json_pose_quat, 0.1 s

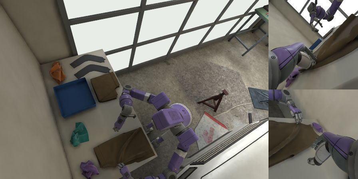R 494 -197 136, -1 1 -100, 91 41 0, 41, tips 15 19 124, 21 75 125, 4 75 126, -13 75 122. L 638 68 27, 17 -58 -80, 6 81 -58, 0, tips 17 -50 121, 25 -57 126, 3 -53 124, -13 -49 122. Base. Camera 729 39 1469, -36 -32 -87, -83 54 15
{"right": {"position": [0.494, -0.197, 0.136], "rotation": [0.004, -0.545, -0.839, -0.001], "gripper": 0.041, "thumb": [0.015, 0.019, 0.124], "index": [0.021, 0.075, 0.125], "middle": [0.004, 0.075, 0.126], "ring": [-0.013, 0.075, 0.122]}, "left": {"position": [0.638, 0.068, 0.027], "rotation": [0.089, 0.001, 0.948, -0.306], "gripper": 0.000, "thumb": [0.017, -0.050, 0.121], "index": [0.025, -0.057, 0.126], "middle": [0.003, -0.053, 0.124], "ring": [-0.013, -0.049, 0.122]}, "base": [0.000, 0.000, 0.000]}

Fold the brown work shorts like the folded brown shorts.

{"right": {"index": [0.021, 0.074, 0.125], "middle": [0.004, 0.075, 0.125]}, "left": {"position": [0.639, 0.067, 0.026], "rotation": [0.090, 0.001, 0.950, -0.300], "thumb": [0.020, -0.073, 0.106], "index": [0.019, -0.035, 0.116], "middle": [0.004, -0.045, 0.120]}}
